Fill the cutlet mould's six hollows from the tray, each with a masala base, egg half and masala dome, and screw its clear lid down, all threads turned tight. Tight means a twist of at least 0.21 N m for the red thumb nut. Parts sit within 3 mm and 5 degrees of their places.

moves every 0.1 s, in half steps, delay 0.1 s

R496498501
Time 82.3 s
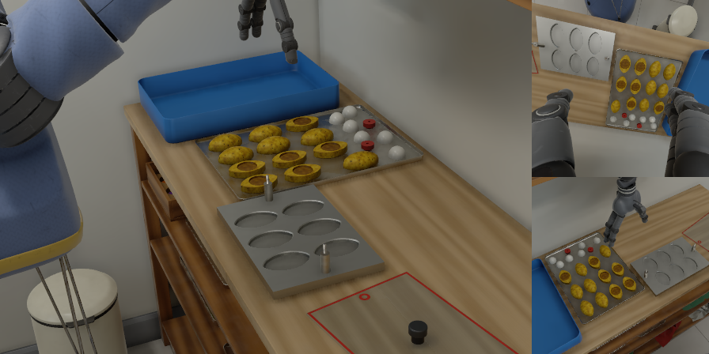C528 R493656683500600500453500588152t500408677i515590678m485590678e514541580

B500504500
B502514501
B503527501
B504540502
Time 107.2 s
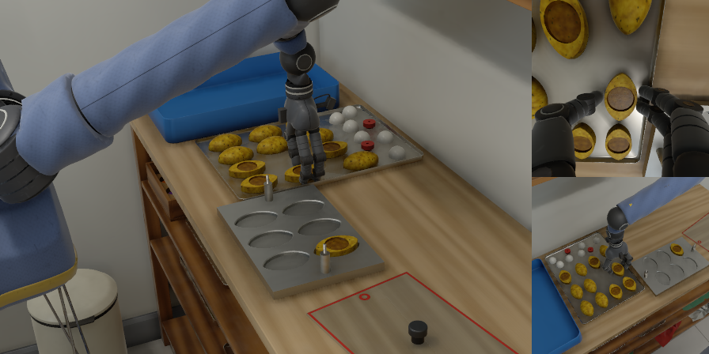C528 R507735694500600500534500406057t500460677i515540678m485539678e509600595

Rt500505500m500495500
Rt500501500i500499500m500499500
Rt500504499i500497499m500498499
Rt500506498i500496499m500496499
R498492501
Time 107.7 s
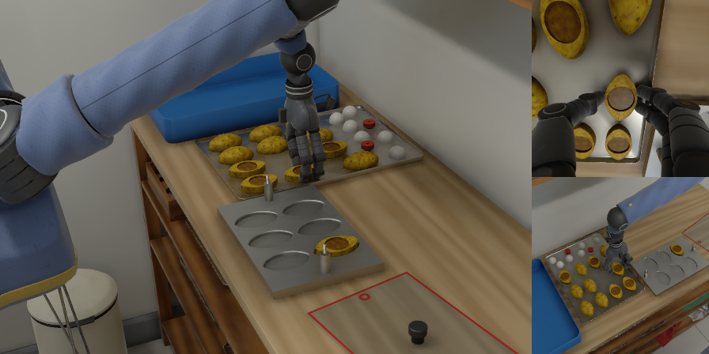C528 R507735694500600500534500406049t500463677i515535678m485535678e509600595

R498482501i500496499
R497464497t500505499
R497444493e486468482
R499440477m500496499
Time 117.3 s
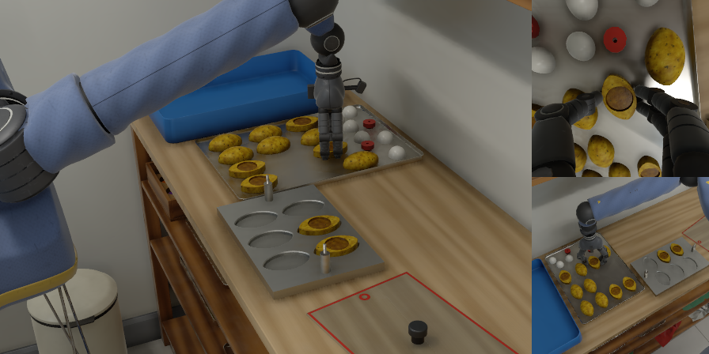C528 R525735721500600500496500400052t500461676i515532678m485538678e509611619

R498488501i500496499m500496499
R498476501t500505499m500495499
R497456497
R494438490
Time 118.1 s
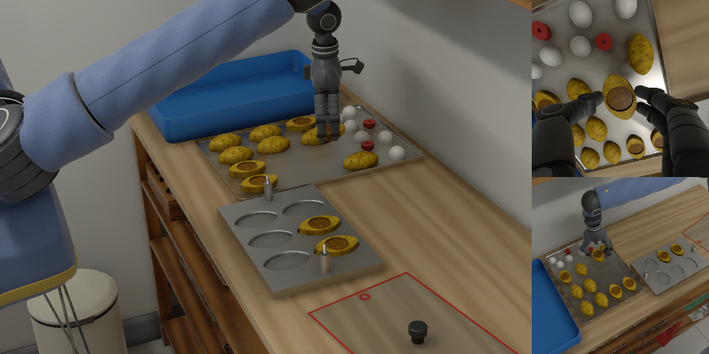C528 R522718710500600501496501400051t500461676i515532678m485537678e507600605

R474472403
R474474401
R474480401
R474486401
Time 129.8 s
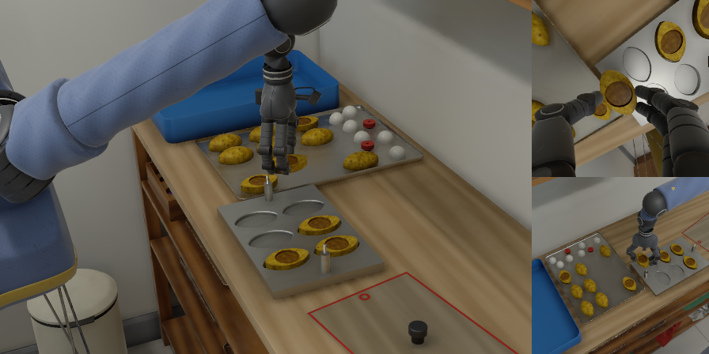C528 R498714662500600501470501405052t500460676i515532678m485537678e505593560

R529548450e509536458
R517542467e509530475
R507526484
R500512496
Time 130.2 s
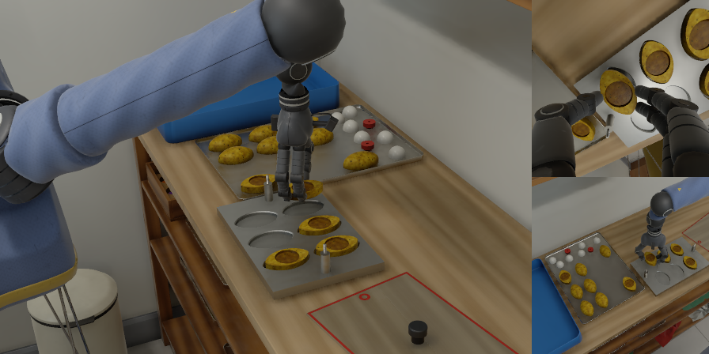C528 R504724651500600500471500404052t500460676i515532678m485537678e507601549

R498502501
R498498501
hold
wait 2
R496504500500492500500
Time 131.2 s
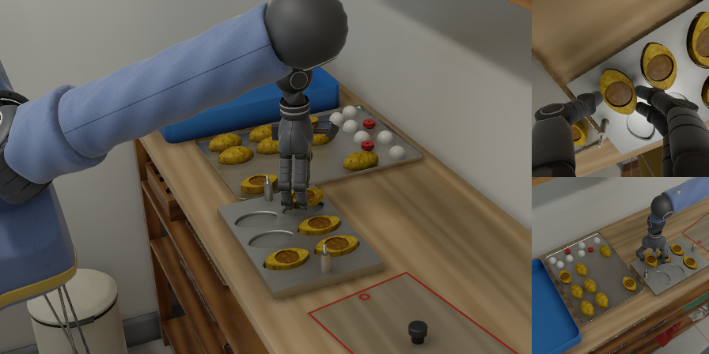C528 R504728651500600500479500402052t500460676i515532678m485537678e508604550

R496512501
hold
R497498499
hold
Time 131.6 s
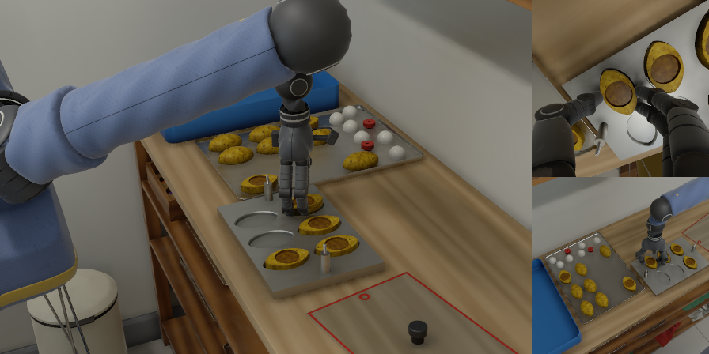C528 R504731651500600500480500402052t500460676i515532678m485537678e509605550

hold
R498498501t500503500i500496500
Rt500501500i500499500m500499500
Rt500499500i500501500m500501500
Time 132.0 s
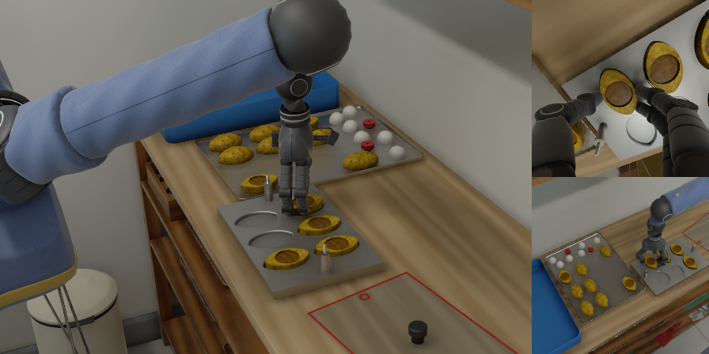C528 R504731651500600500480500402052t500460677i515532679m485537678e509605550

Rt500498500i500502500m500503500
Rt500497500i500503500m500504500
Rt500496500i500504500m500505500
Ri500510500m500504500
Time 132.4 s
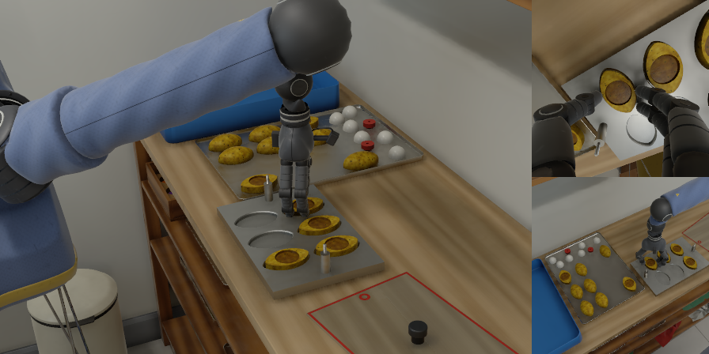C528 R504731651500600500480500402058t500457677i515535679m485540678e509605550

Rm500503500
hold
hold
R496496501
R496486501
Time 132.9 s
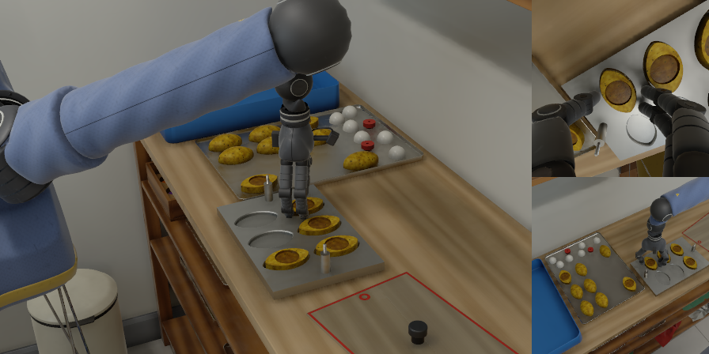C528 R504731651500600500480500402066t500455677i515544679m485543678e509605550

R497474503500498500500e493488494
R493454509500496500500e488474496
R486438519500492500500e484466504
R472432537500484500500
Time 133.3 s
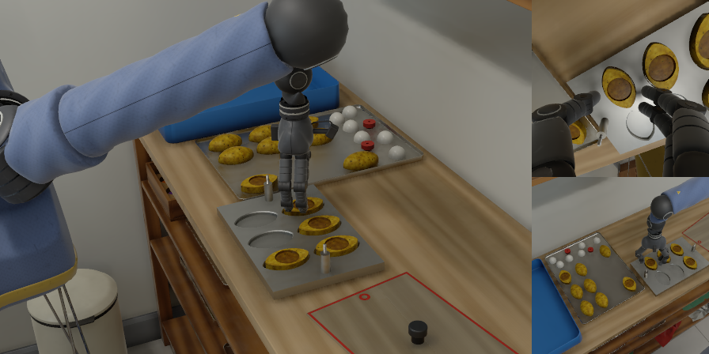C528 R503724652500600500482500402066t500455677i515544679m485543678e506599550

R463438553500474500500
R458458562500468500500
R457480564500464500500e498476565
R456496563500464500500
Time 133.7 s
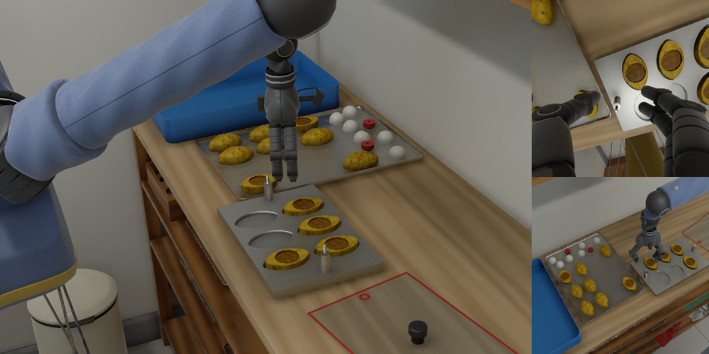C528 R496713664500600500503500400066t500455677i515544679m485543678e504591563

R454504563500464500500
R456522563500466500500
R458536562500468500500e511512575
R467542547500478500500e512518558
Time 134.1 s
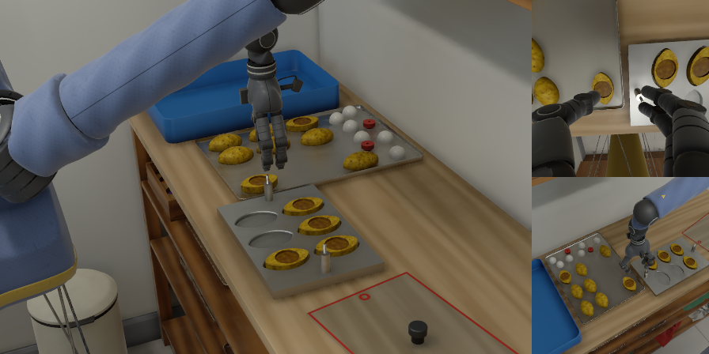C528 R488715675500600500526499403066t500455677i515544679m485543678e505590576

R478538530502486499500e511522539
R486524514503492501500
R493510505
R497502503
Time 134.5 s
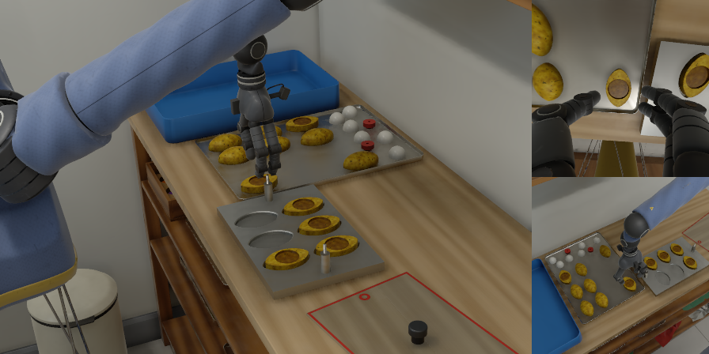C528 R482724683500600500539500408066t500455677i515544679m485543678e506594586

R497500503
hold
hold
hold
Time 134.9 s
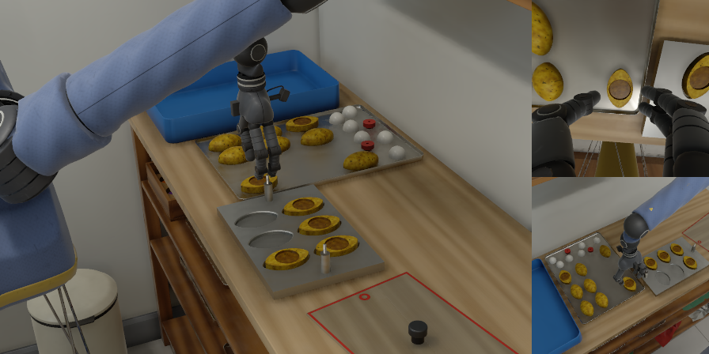C528 R482725683500600500538500408066t500455677i515544679m485543678e507594587

R498504501t500501500i500499500m500499501
R498512501499498498500t500505499i500496499m500497500
R499524503t500501500i500499499m500499500
R500532504500498500500t500504500i500496500m500497500
R499532503t500502500
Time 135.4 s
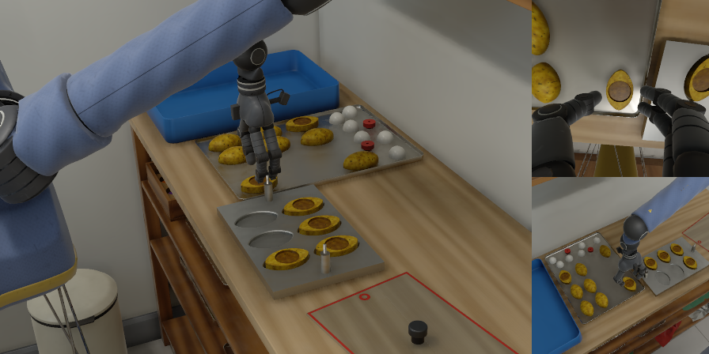C528 R483729684500600500539500408061t500458676i515542678m485541678e508597589

R496526501i500498500
R496518500t500500501m500499500
R497512499t500500501
R498506501
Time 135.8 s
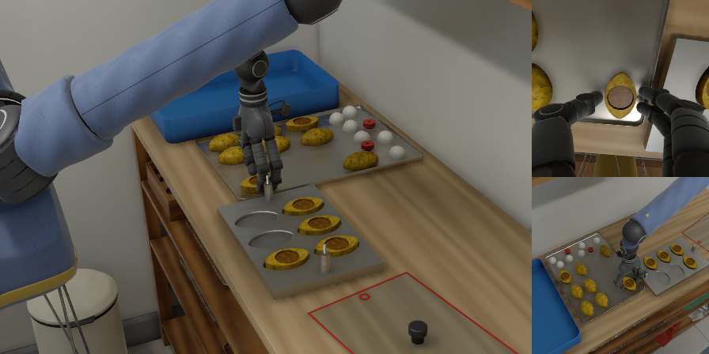C528 R483734684500600500540500408058t500459677i515539678m485540678e510600590

hold
Rt500500499
hold
Rt500505499i500496500m500496500
Rt500505500i500495500m500495500
Rm500495500
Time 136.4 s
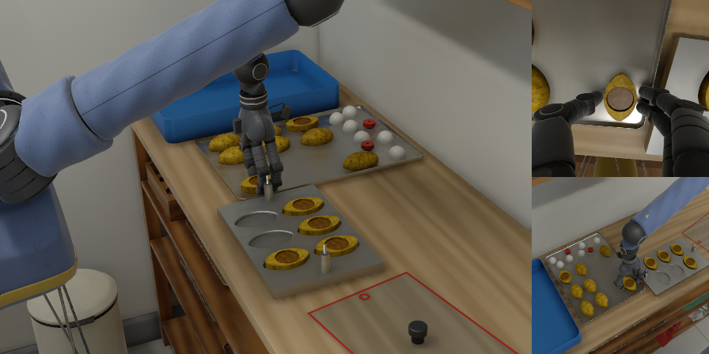C528 R483735684500600500540500408054t500461676i515538678m485538678e510601590

Rt500504500i500495500m500495500
Rt500501500i500500501m500499500
Rt500504499i500498499m500498499
R496496501t500505499i500497499m500497499
R496488501e497492497
R497476499t500505499m500496499e493484492
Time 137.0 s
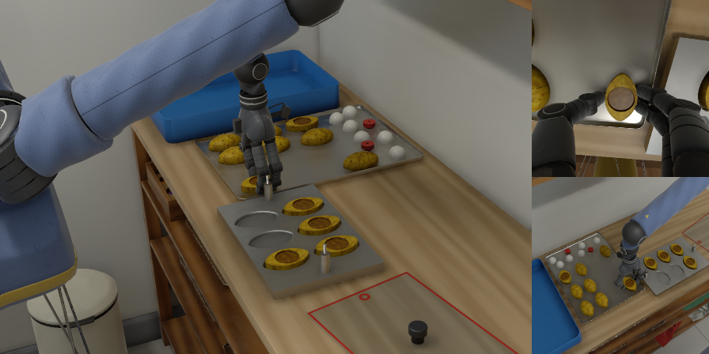C528 R483735684500600500540500408049t500464676i515535678m485536678e509600590

R498460490
R501444480
R502426467
R501420452e478460429
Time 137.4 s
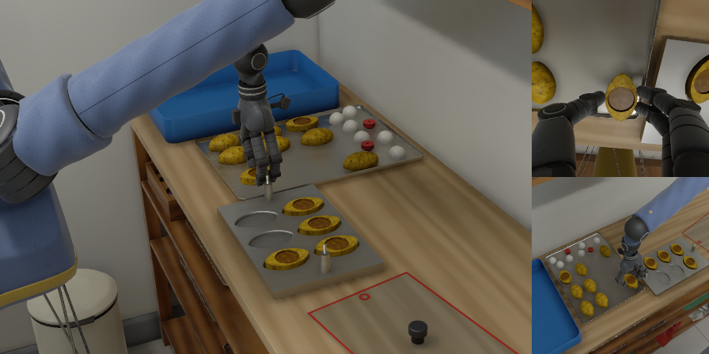C528 R483725681500600500540500408049t500464676i515535678m485535678e506593582

R504432434e479468414
R506452418498502501500e482484402
R506474407498504501500e487502396
R508490402e488512393
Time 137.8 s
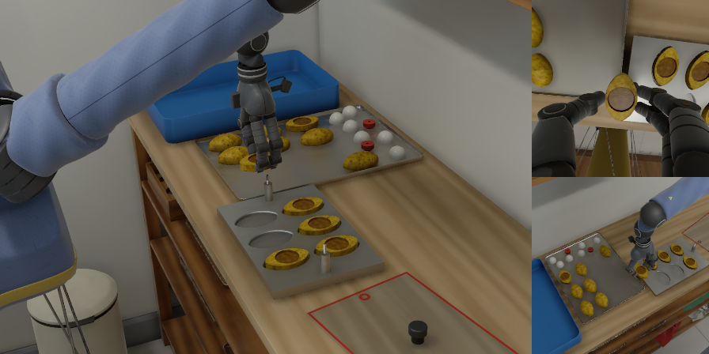C528 R484713668500600501539500408048t500464676i515535678m485535678e503588567

R508498400498502501500e488520393
R507498398e484524390
R507502398497502499500e483530393
R507512403497504499500e482536395
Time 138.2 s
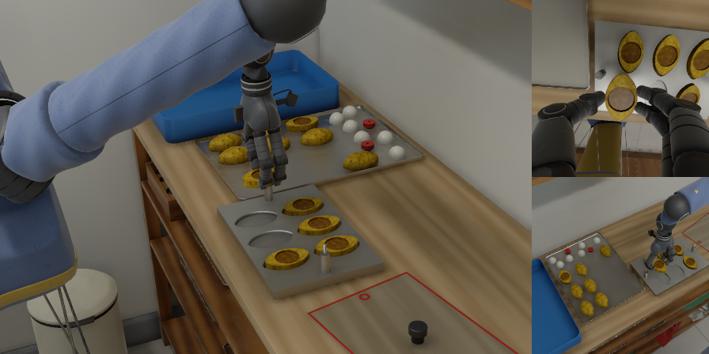C528 R487712643500600501538501407048t500464676i515535678m485535678e498593536

R505528416e487544413
R505542431e494548431
R502544452e501542454
R502536471e504532473
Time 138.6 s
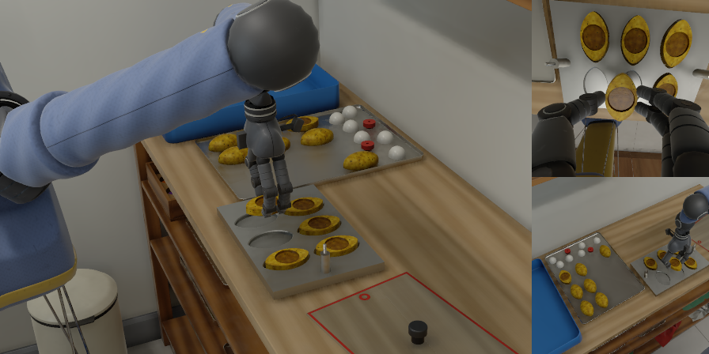C528 R489720625500600501536501407048t500464676i515535678m485535678e497603521

R499522487e504520483
R498510494e502510493
R497502499
hold
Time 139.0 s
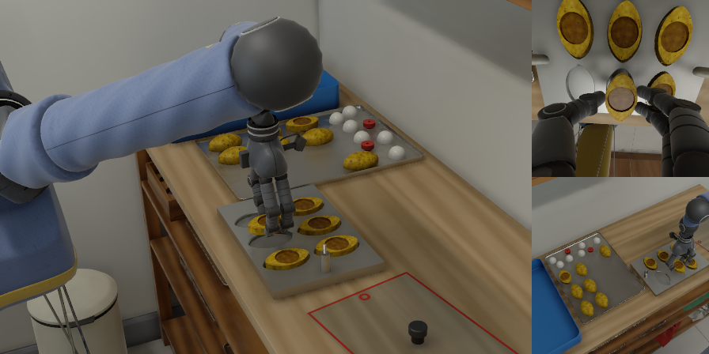C528 R489724622500600500536500407048t500464676i515535678m485535678e497604520

R498498501
hold
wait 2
R497506503500502500500
R498514505500504500500
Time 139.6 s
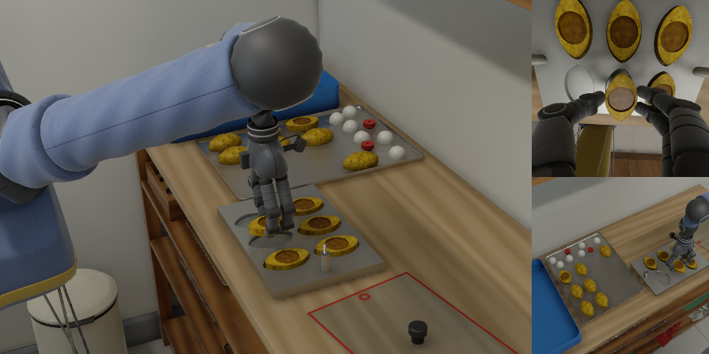C528 R489725622500600500536500407048t500464676i515535678m485535678e497605520

R499520503
R499522503
R496520501
R496512501
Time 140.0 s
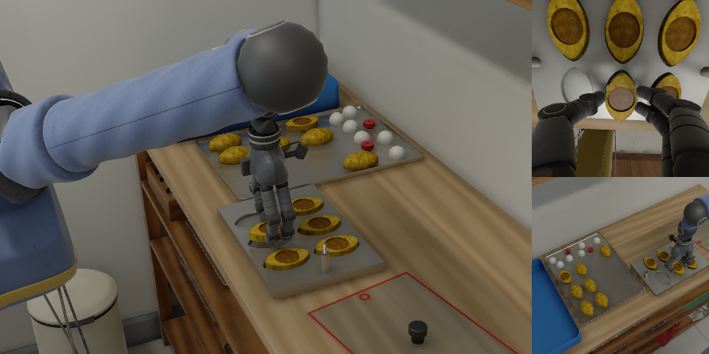C528 R489730623500600500534500406048t500464676i515535678m485535678e500608522

R496504501
R498500501
hold
hold
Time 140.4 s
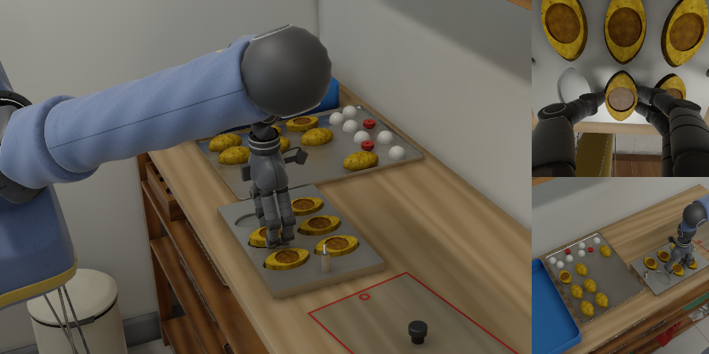C528 R489732623500600500534500406048t500464676i515535678m485535678e500608522

Rt500504500m500497500
Rt500501500i500499500m500499500
Rt500499500i500501500m500501500
Rt500498500i500502500m500502500
Rt500497500i500503500m500503500
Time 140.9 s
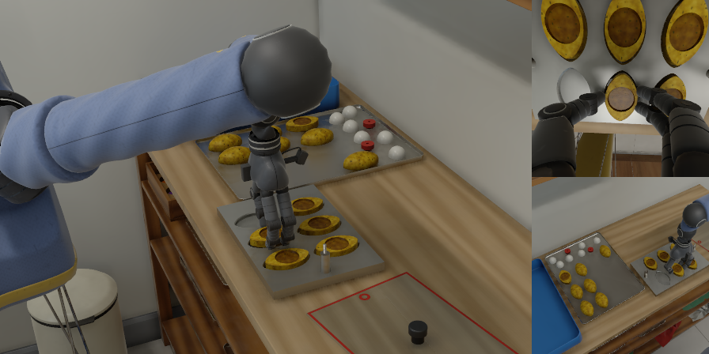C528 R489732623500600500534500406050t500463677i515536678m485536678e500608522

Ri500503500
Rt500498500
hold
R496496501t500499500
R496488501
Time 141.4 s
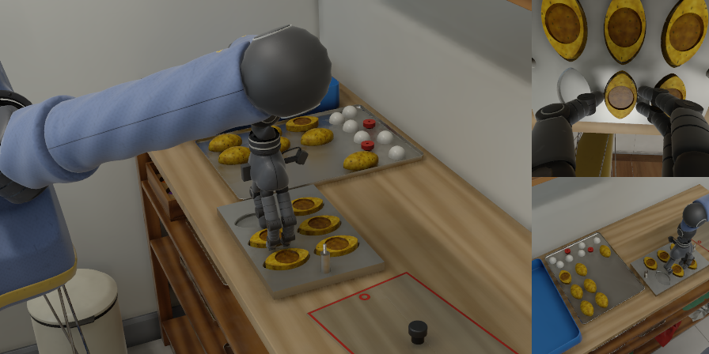C528 R489731623500600500534500406056t500460677i515539678m485539678e500608522

R499476503t500499500
R501456508e487482490
R503440518e484468498
R511432539500502500500e490462519
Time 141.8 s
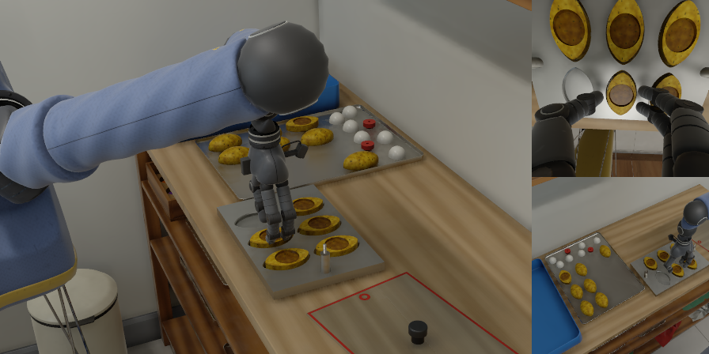C528 R490725624500600500534500406056t500460677i515539678m485539678e497603522

R520436557500504500500e499460541
R528456577500506500500e511466567
R532478593500506500500e522476584
R535492598500506500500e526486593
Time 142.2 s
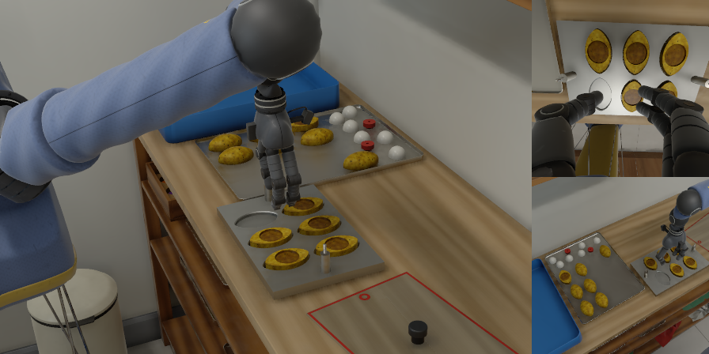C528 R495714638500600500531500405057t500460677i515539678m485539678e500595537

R535496598500508500500e525492591
R535496598502508499500e523496590
R534496596501508497500e520498589
R535498598501508497500e516500590
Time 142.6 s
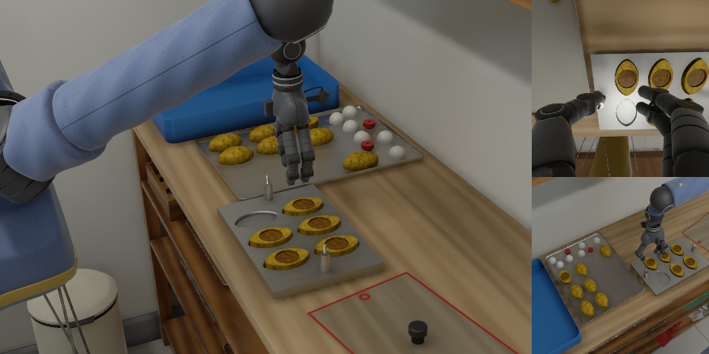C528 R503713659499600499526500403057t500460677i515539678m485539678e504592559

R535498600502508499500e514504589
R537498599502508499500e511506588
R536498597501508497500
R535500598501508497500
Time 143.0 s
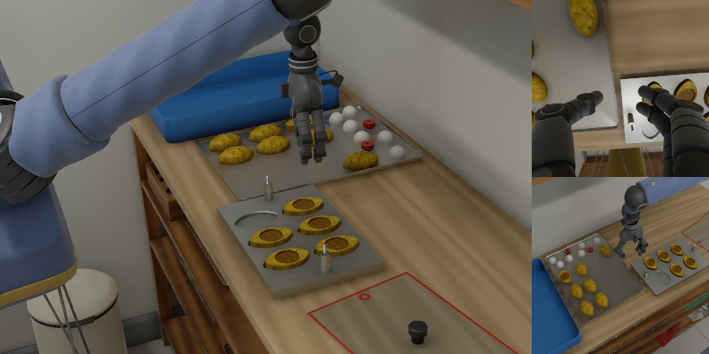C528 R510713678499600499521499402057t500460677i515539678m485539678e506592575

R535502598501508497500
R536508597502508499500
R536510597504508499500
R535512598503508497500e495522595
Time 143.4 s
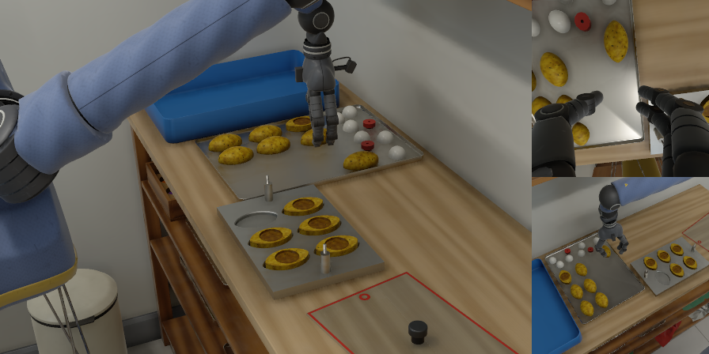C528 R520715703499600499514499401057t500460677i515539678m485539678e506597602

R534510596501506497500
R535510598501506497500
R536512597501508497500
R536512597501508497500
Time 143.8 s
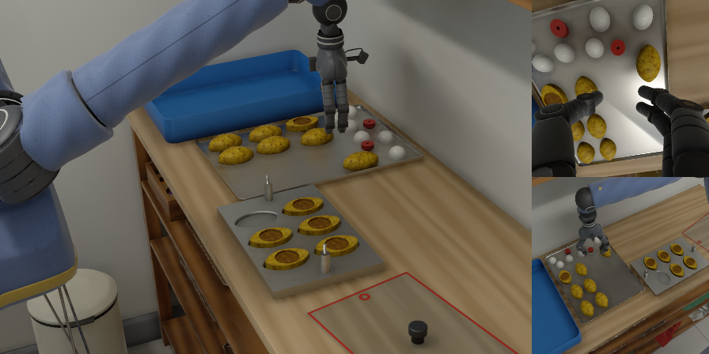C528 R528718725499600500508500400057t500460677i515539678m485539678e503602624

R536512596501508497500
R534512590501508497500
R530512581501506497500
R522514562501504497500
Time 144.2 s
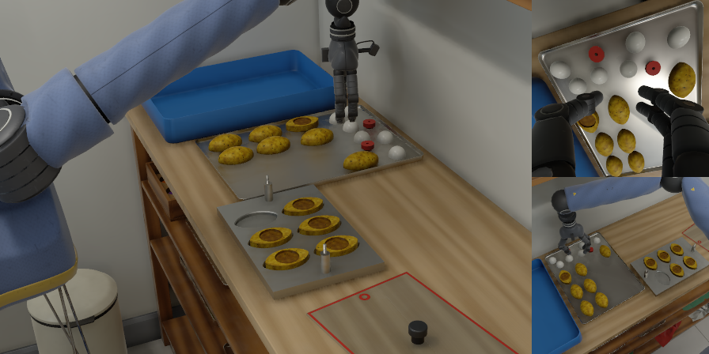C528 R536721745499600499502499400057t500460677i515539678m485539678e496610647

R515512543
R509510522
R504504509
hold
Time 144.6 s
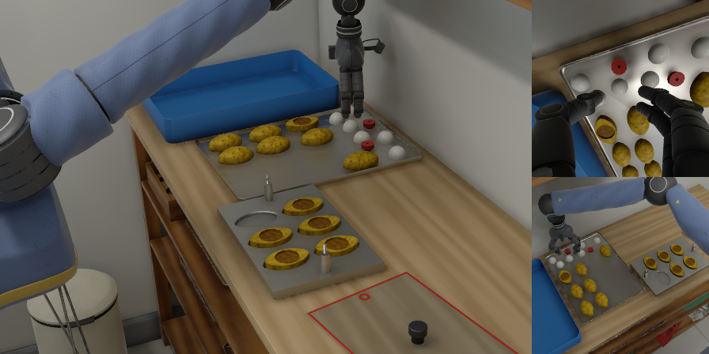C528 R539724754499600500501500400057t500460677i515539678m485539678e494614654

R498500501
hold
hold
hold
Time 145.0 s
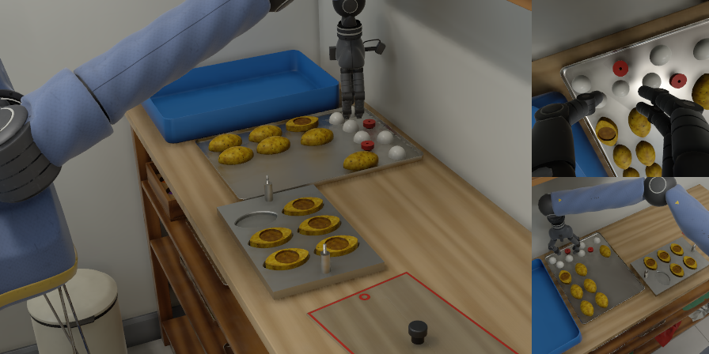C528 R539725754500600500501500400057t500460677i515539678m485539678e494614654

R496504500500502500500t500509500i500492500m500492500
R496512500t500502500i500499500m500499500
R496526500t500505499i500496500m500496500
R496534501t500505500i500495500m500495500
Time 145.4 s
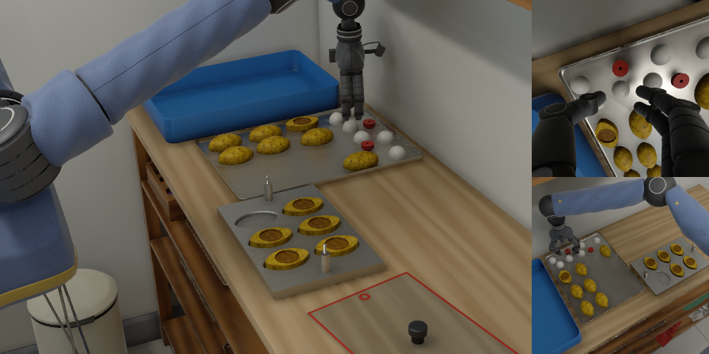C528 R539728754500600500500500400049t500464677i515535678m485535678e495616654

R496532501t500505500i500495500m500495500
R498524501t500504500i500495500m500495500
R497518499i500499500m500499500
R497512499t500505499i500497499m500497499
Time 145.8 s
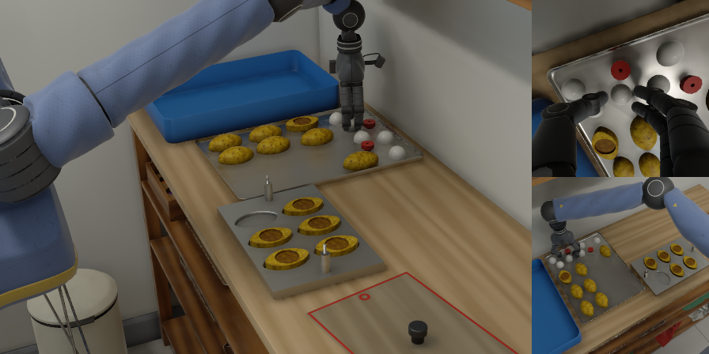C528 R539734754500600500500500400039t500469676i515530678m485530678e496620655

R498506501t500501500i500499500m500499500
Rt500504499i500497499m500497499
Rt500499501i500500501m500500501
hold
Rt500502501i500498501m500497501
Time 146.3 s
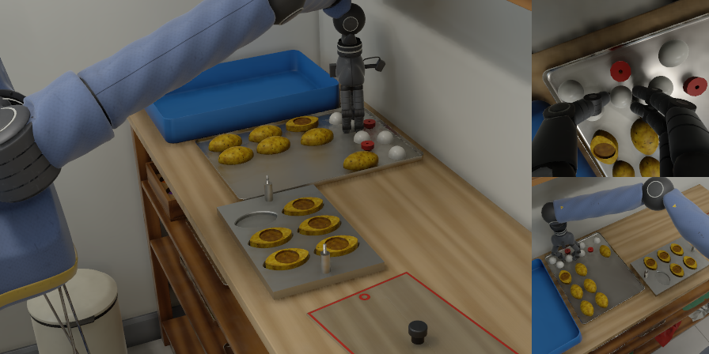C528 R539736754500600500500500400036t500471677i515529678m485529678e496621655

Rt500505500i500495500m500495500
Rm500494500
Rt500505500i500495500m500494500
Rt500501500i500495500m500499500
Ri500495500
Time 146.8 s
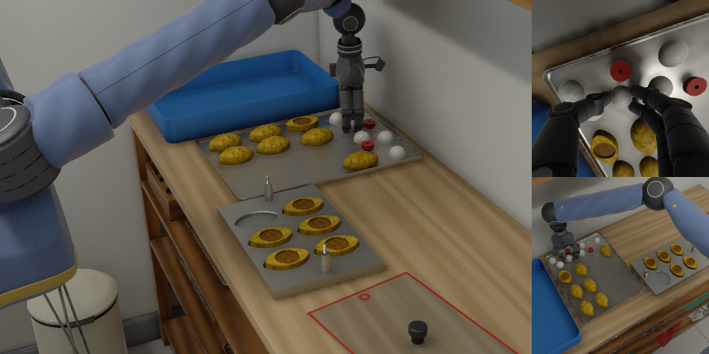C528 R539735754500600500500500400027t500475677i515524678m485525679e496621655

Rt500503499i500499500m500497499
Rt500506498i500499499m500495498
Rm500495499
R496496500i500498499
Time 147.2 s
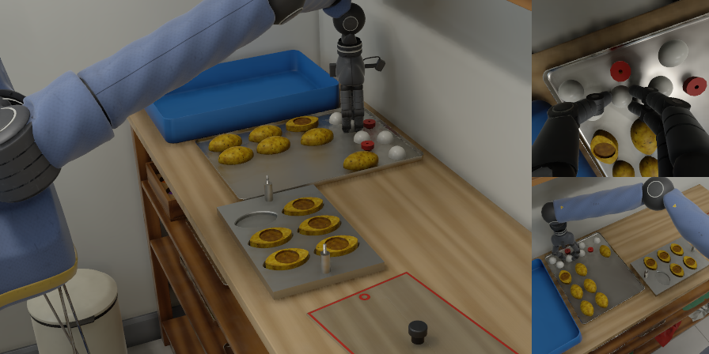C528 R539735754500600500500500400026t500475677i515523678m485524678e496621655

R496492500t500504499m500496499
R497484499
R497474499
R496456495
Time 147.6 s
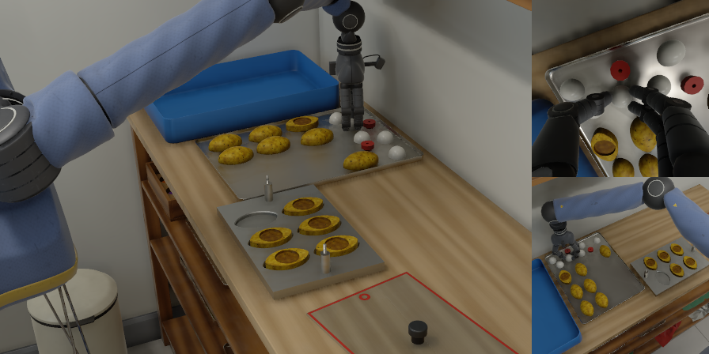C528 R539733754500600500500500400026t500475677i515523678m485524679e496619654

R495442487
R494446468t500505499
R491462445i500497499e517464444
R488480421500500500500
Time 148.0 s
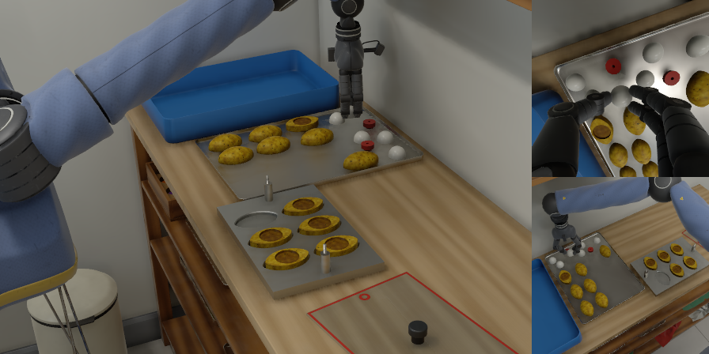C528 R538723747500600500500500400026t500475677i515523678m485524679e497610645

R483492403m500495499
R484496394t500505498
R483496393
R482496395
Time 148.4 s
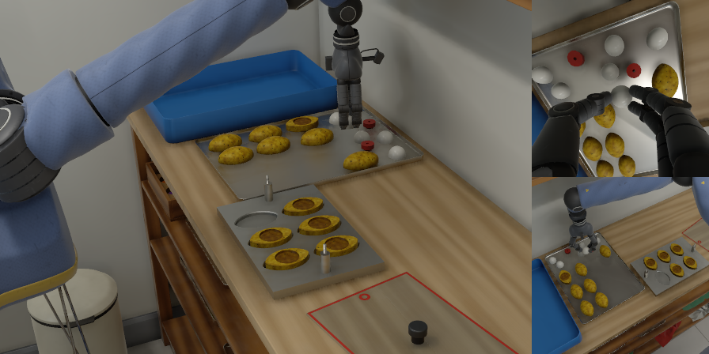C528 R535722724501600501500501400025t500476677i515523678m485524679e505604621

R484496394
R484496394e517488401
R483496393e512490401
R483494393e510494401
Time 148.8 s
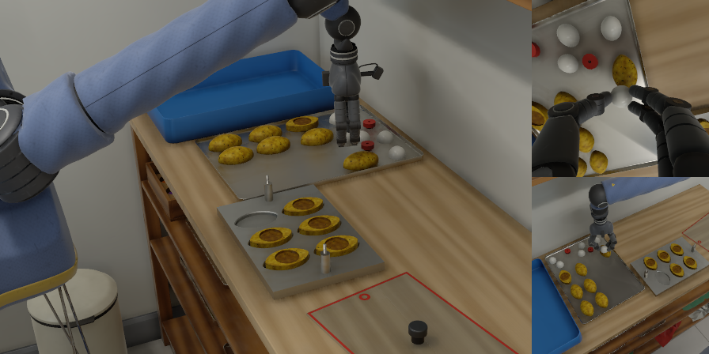C528 R532721701501600501500501400025t500476677i515523678m485524679e509601598

R483498393e506496401
R484496394
R483496393
R486494394
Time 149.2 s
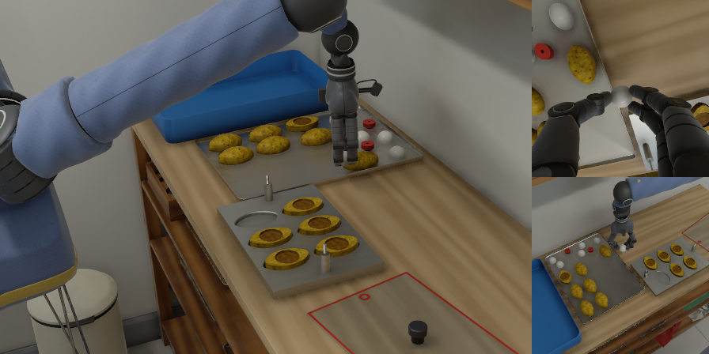C528 R529721677501600501500501400025t500476677i515523678m485524679e510600574

R484496394
R484496394e486504400
R484496394e482504402
R483496393e479508399
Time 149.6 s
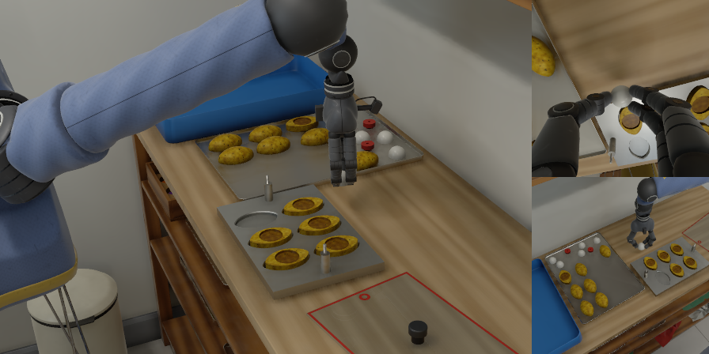C528 R526721653501600501500501400025t500476677i515523678m485524679e507600551

R484496394
R485496396
R485496396
R484496401
